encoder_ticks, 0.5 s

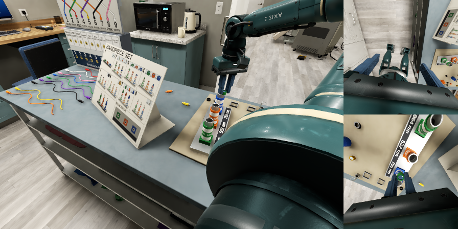R joints 12 126 -35 96 -55 70 17, 302 -580 161, 1 -1 -100, 53 85 0, 19. L joints 150 10 -109 80 -32 98 -117, 352 7 401, 0 0 -100, 0 -100 0, 110. Torso joints 373. Base. Head -47 38. Camera 88 -63 454, 54 -58 -62, -73 -68 0
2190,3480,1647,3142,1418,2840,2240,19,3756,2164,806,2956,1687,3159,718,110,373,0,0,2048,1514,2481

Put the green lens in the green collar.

2274,3572,1664,3401,1423,2802,2646,13,3755,2164,806,2956,1687,3158,718,110,374,0,0,2048,1514,2481
